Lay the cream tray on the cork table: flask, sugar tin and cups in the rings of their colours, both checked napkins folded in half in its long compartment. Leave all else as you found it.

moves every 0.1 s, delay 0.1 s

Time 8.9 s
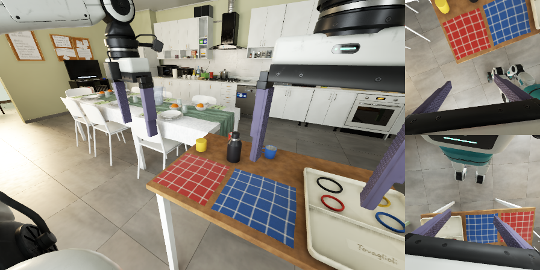C526 R536535294500600500425500566128e569483228 L456540349500600500575500434128e405489296 E541526

R500481500e500480500 L500481500e500480500
R500484500e501481500 L500484500e499481500
R500490500e503484500 L500490500e498485501
hold
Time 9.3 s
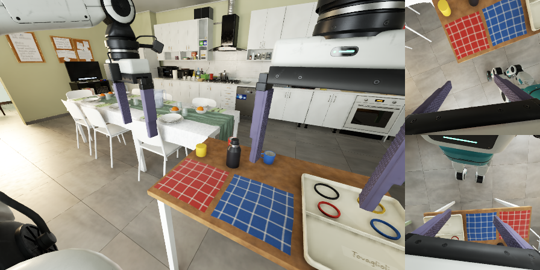C526 R536537294500600500425500566128e570484228 L456542349500600500575500434128e404489296 E541526

hold
L500500500
hold
hold
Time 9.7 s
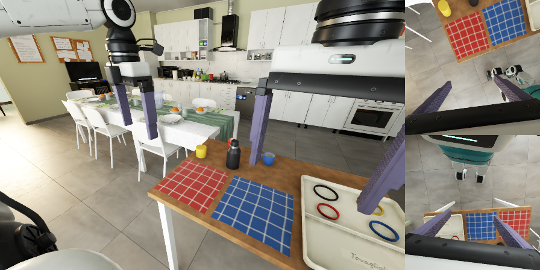C526 R536538294500600500425500566128e570484228 L456542349500600500575500434128e404490296 E541526

hold
L499500500500499500500
L498501500500497499500
L496501501500494498500e494506501
L495502501500492498500e491510502
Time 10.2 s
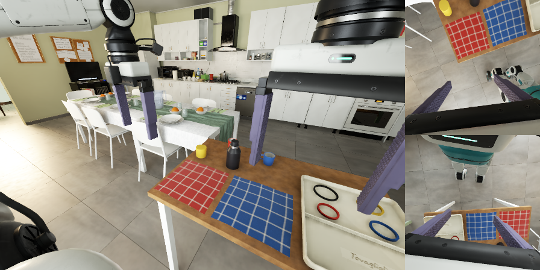C526 R536537294500600500425500566128e570484228 L455542349501600500576500435128e404490296 E541526

L494503501500490498500e490512502
L493504501499487497500e489514502
L492505501499485496500e487517502
L493507502499483495500e486520503
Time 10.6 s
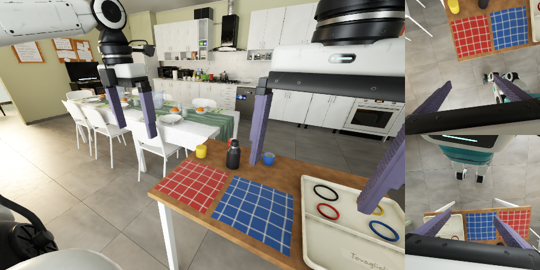C526 R536537294500600500425500566128e570484228 L452544350505600500587495451128e398497297 E541526

L494508502498482495500e486523505
L496509502498480495500e487525506
L498511502497479495500e488528508
L500511502497478495500e490530510
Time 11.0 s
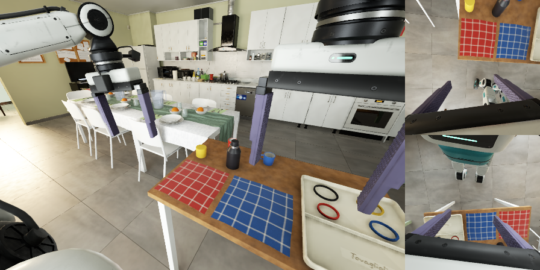C526 R536537294500600500425500566128e570484228 L450548350514599500597487479128e392508299 E541526

L503511503496477494500e492533512
L507512504495477494500e495534514
L513513505495477494500e499534516
L519513505494477494500e504536520
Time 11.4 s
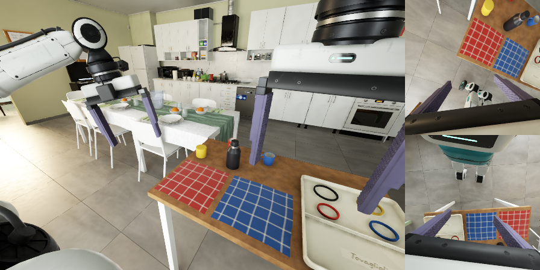C526 R536537294500600500425500566128e570484228 L452553352523597501596477514128e389523305 E541526

L525514504494479494500e510536524
L531515504495484495500e514531525
L537515502496490497500
L542516499497496498500e523522525
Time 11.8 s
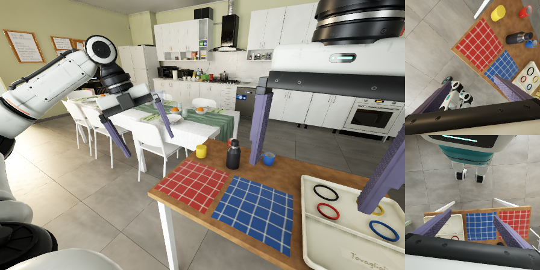C526 R536537294500600500425500566128e570484228 L464559354531595500586472542128e396537316 E541526

Re501499500 L543517497499502499500e523514522
Re501501500 L543516495501507500500e523506520
Re500502500 L541514493503510501500e523502518
Re500501499 L539513490504511502500e523498517
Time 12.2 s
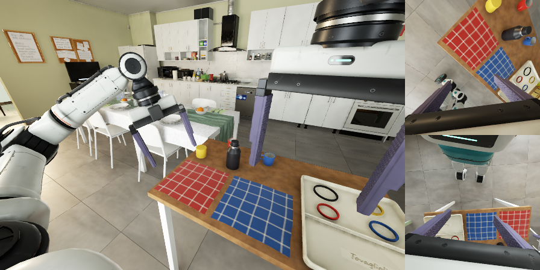C526 R536538294500600500425500566128e570484228 L483567352531595498588472538128e407542326 E541526

Re500500499 L537511489505511503500e523494515
L534510489506511504500e524491513
L531509490507510504500e522488511
L527507491507510504500e520485509
